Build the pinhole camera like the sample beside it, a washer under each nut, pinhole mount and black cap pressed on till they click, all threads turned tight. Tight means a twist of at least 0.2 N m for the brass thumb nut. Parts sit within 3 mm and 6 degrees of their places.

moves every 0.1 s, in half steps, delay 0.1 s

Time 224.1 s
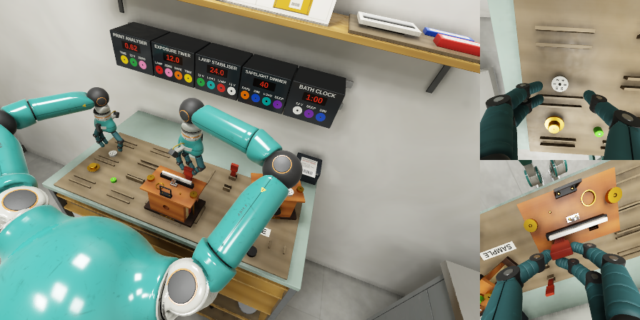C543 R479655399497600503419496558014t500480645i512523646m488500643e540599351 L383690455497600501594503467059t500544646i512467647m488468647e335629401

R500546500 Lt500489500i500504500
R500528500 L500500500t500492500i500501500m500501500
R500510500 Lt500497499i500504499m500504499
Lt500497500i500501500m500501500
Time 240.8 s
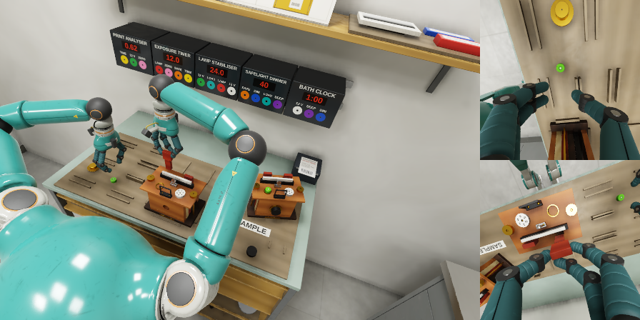C543 R459644406501600501417500556013t500480645i512523647m488497643e519595361 L403677416498600497553504585034t500526646i512475646m488475646e333628398

L486564508500504500500
L494554502
L500532500
L502510499
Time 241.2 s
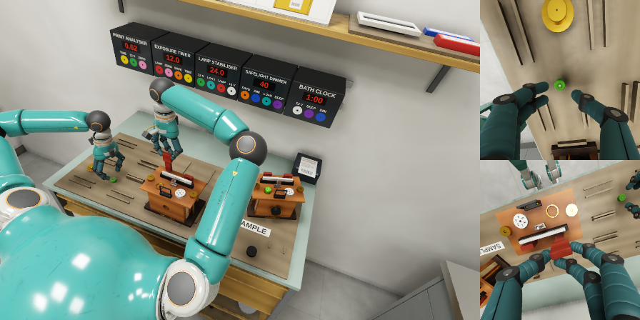C543 R459646406501600501417500555013t500480645i512523647m488497643e520596362 L398690418498600496556504583034t500526646i512475646m488475646e329632396

hold
hold
R500514497501504504500 L500516503t500497500i500503500m500503500
R502526496502506506500 L500530503t500497499i500502500m500502500e501504502
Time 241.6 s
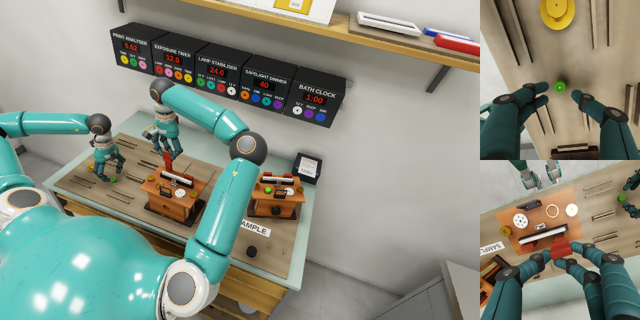C543 R459646406501600501417500555013t500480645i512523647m488497643e520596362 L399692417498600496556504583034t500526646i512475646m488475646e329632396

R502526496 L500532500t500497500i500502500m500502500e501504502
R500516497501502502500 L500522500t500497500i500501500m500501500
R500510500 L500514500t500494498i500504499m500504499
R501514502 Lt500499500i500501500m500501500
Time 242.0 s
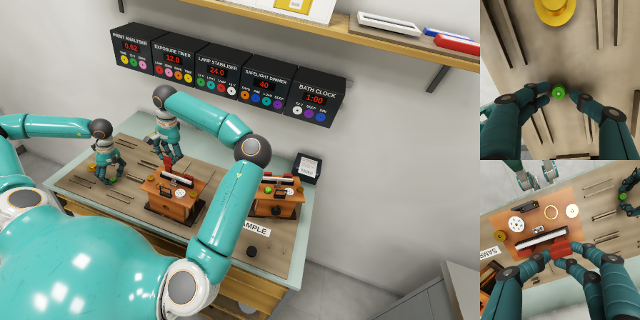C543 R460650405498600502419497558013t500480645i512523647m488497643e523597362 L399697418498600497556504583029t500523645i512477646m488477646e329633397

R500530500 Lt500502500
R500546500 Lt500503501i500499501
R500552500e508516507
R500548500e505514506
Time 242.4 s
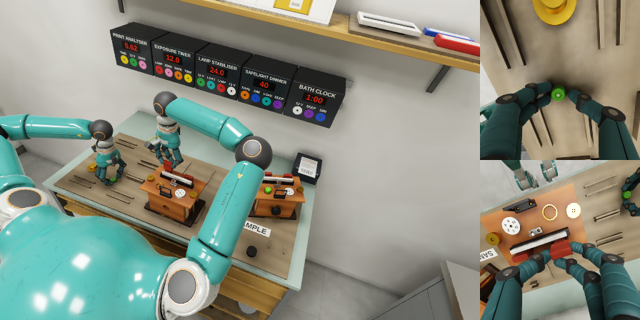C543 R460656406498600502419497558013t500480645i512523647m488497643e524600363 L399698418498600497556504583027t500522645i512478646m488478646e330633397

R500528500e504510505 Lt500502501
R501510502e501504502
hold
R500500500
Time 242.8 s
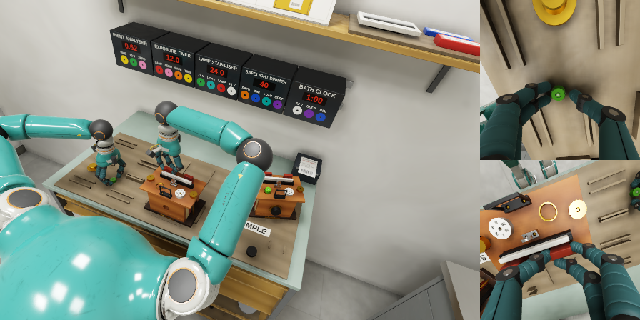C543 R460663406498600502419497558013t500480645i512523647m488497643e524602364 L399698418498600497556504583028t500523645i512478647m488478646e330633397

Rt500505498i500491497 Lt500496500i500505500m500503500
Rt500502499i500497499 Lt500495500m500504501
Rt500499500i500501500m500501500 Lt500495500i500505500
Rt500498500i500502500m500503500 Lt500495500i500506500m500504500
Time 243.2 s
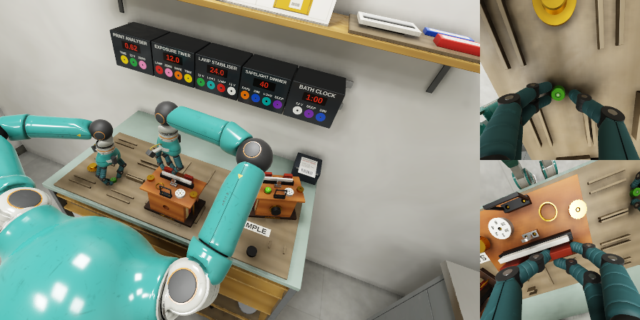C543 R460663406498600502419497558014t500479645i512523647m488497643e524602364 L399698418498600497556504583024t500521646i512481647m488480646e329633397

Rt500497500i500503500m500504500 Lt500495500m500506500
Rt500496500i500504500m500505500 Lt500496499i500503499m500503499
Rt500492500i500507500m500519502 Lt500493497i500505498m500506498
Ri500503500m500524503 Lt500490496i500506497m500506497
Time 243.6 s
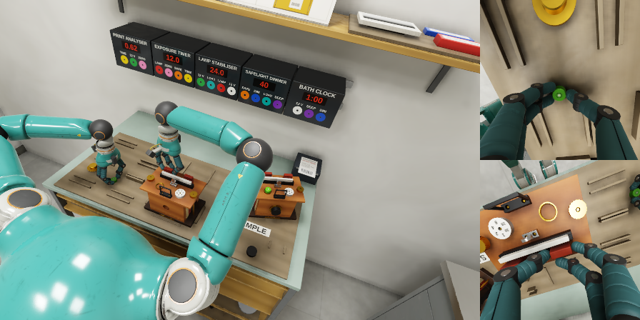C543 R460663406498600502419497558020t500476645i512526647m488500643e524602364 L399698418498600497556504583016t500518646i512485647m488484647e330633397

Ri500499500m500521503 Lt500491497m500506498
Rt500497501m500513502 Li500506498m500506498
R502496499i500497500 L500496500
R503472498 L500472500
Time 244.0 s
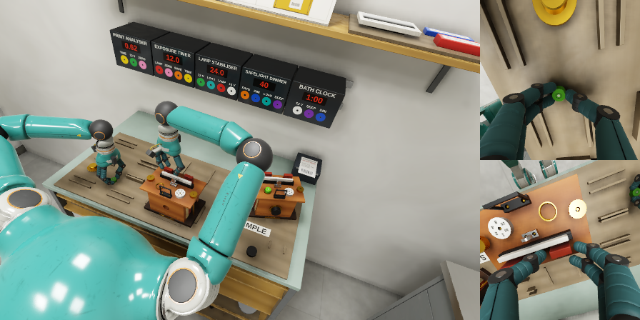C543 R460663406498600502419497558038t500470645i512528647m488523646e524602364 L399698418498600497556504583013t500516645i512486646m488485646e330633397

R511448494 L502444499
R536444485t500501500m500501500 L508422497501502502500
R566456475t500504500e550482460 L518416491
R589474469499500498500e569490449 L537418483500506500500
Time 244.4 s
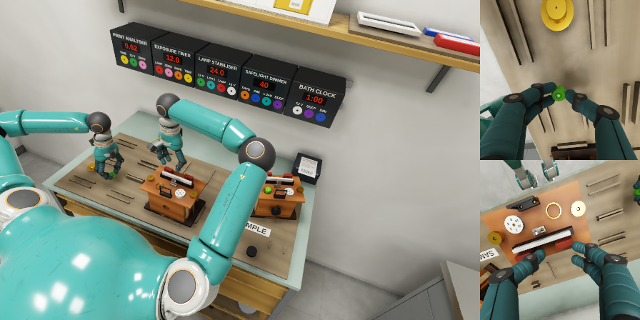C543 R463655404498600502419497558040t500469646i512526647m488525647e527599361 L399688417497600497556504583013t500516645i512486646m488485646e330631397

R598488464e575500444 L552424476500508500500
R600496463e576510441 L568438467498510501500
R601496465499500498500e572512439 L581450462498512501500e576482548
R601496465e568516437 L588460457500514500500
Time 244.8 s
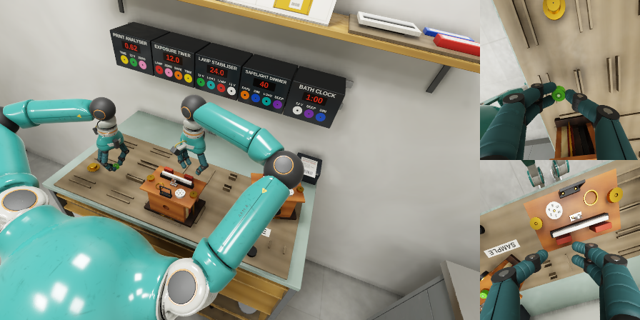C543 R483651397498600502419497558036t500473646i512526647m488526647e543599349 L410672412497600497561504579013t500515645i512486646m488485646e339627403

R600494463499498498500e561516432 L592462456500514500500
R600496463e554518432 L591466455500512500500
R600496463499500498500 L591466455499512498500
R598496464 L591466455499514498500e596456511
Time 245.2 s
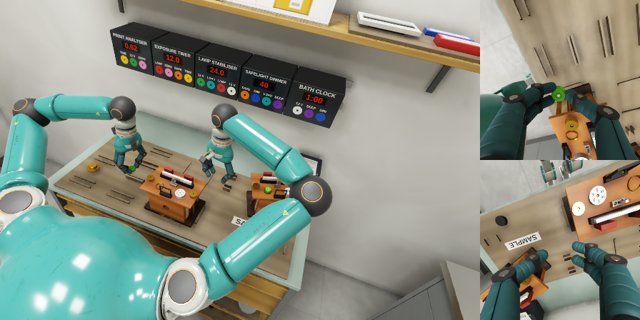C543 R505650389498600502418498557036t500473646i512526647m488526647e557603334 L429663403496600497568504573013t500515645i512486646m488485646e359623412

R598496464498500497500 L589470456500514500500e597454503
R600494463 L583486461500512500500e588472501
R600496463 L569512466499510498500
R597496466500500497500 L543532481
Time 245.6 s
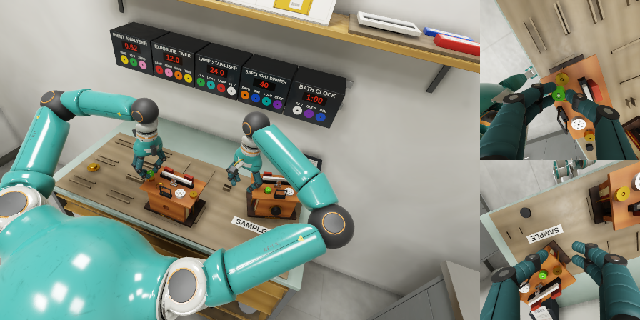C543 R526649381499600501418499557036t500473646i512526647m488526647e565608319 L448658394496600497575505566013t500515645i512486646m488485646e380615414

R591496467 L517542492
R575496474 L502530499
R556496481 L498512501500502500500
R529498488
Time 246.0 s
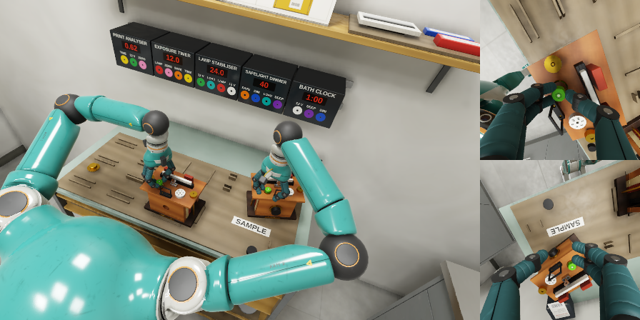C543 R546648374500600501418500557036t500473646i512526647m488526647e570613306 L454664391497600497576504564013t500515645i512486646m488485646e386618415

R509500496 L500500500500500500500
hold
hold
hold
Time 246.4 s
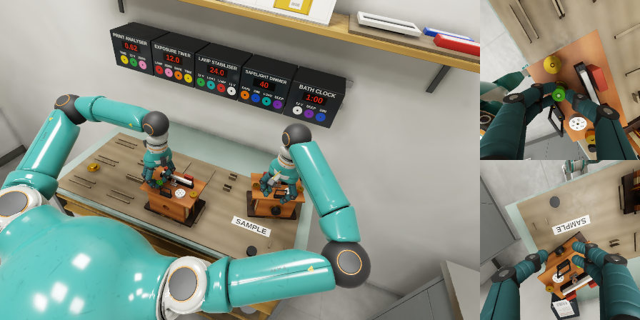C543 R550648373501600501418500557036t500473646i512526647m488526647e570614304 L454665391497600497577504564013t500515645i512486646m488485646e386618415

L498502501
L500506503
L500510503
L500512500
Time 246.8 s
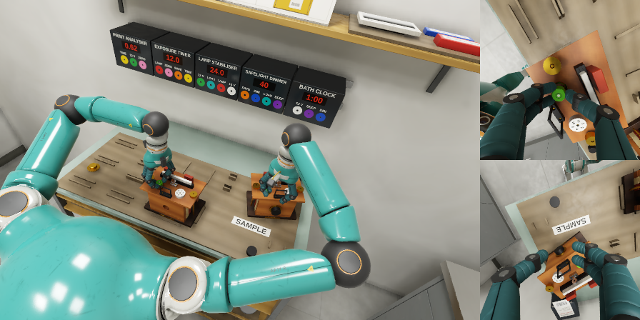C543 R550648373501600501418500557036t500473646i512526647m488526647e570613304 L454666391497600497577504564013t500515645i512486646m488485646e386619415

L500510500
L500506500
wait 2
Lt500496498i500503499m500503499
Lt500499500i500500501m500500501
Lt500502500i500498500m500498500
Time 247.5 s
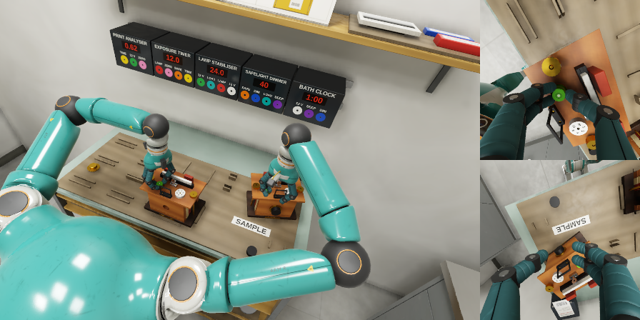C543 R550648373501600501418500557036t500473646i512526647m488526647e570613304 L454667391497600497577504564013t500516645i512486646m488485646e386620415

Lt500503500i500497500m500497500
Li500497500m500497500
hold
Li500497500
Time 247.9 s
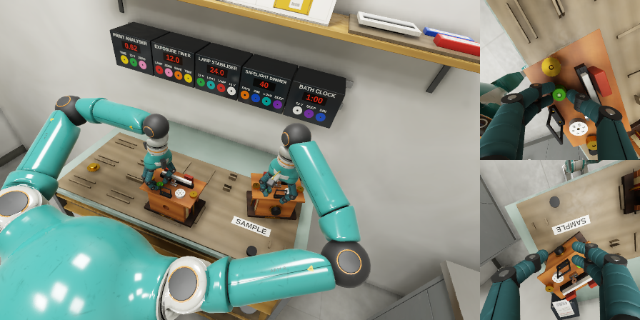C543 R550648373501600501418500557036t500473646i512526647m488526647e570613304 L454667391497600497577504564019t500519645i512484646m488482646e386620415

Lt500501500
L500490500i500498500
L500474500
L500456500
L500444500
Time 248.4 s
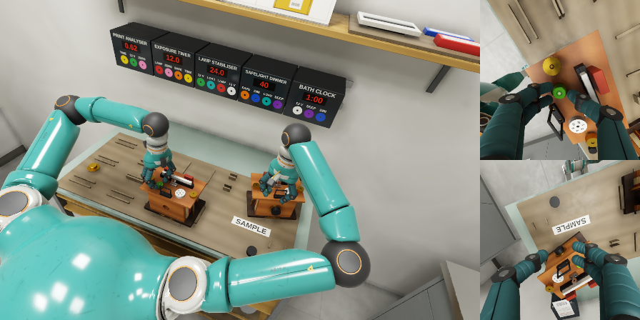C543 R550648373501600501418500557036t500473646i512526647m488526647e570613304 L454665392497600497577504564021t500520645i512482646m488482646e386619415

L500446500m500499500
L500456500e499470488
L500470500e496470488
hold
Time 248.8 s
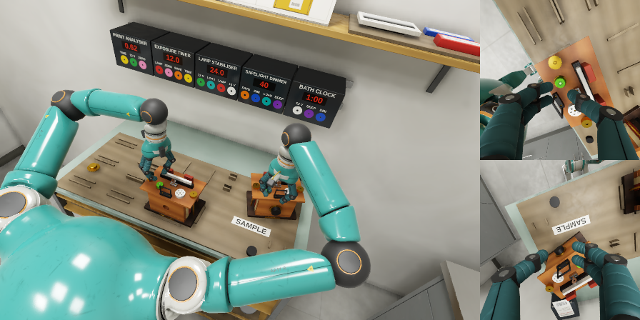C543 R550648373501600501418500557036t500473646i512526647m488526647e570614304 L454654391497600497577504564021t500520645i512482646m488481646e386613413

hold
hold
hold
B500498495
